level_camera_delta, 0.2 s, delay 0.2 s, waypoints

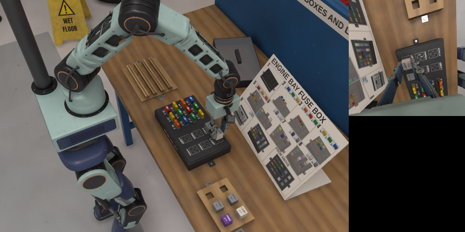R 152 1055 781, 0 100 0, -89 0 -46, 27. Base. Camera 1156, 0 78 63, 100 1 0

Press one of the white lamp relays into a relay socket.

R500502500500500500474 B500500500
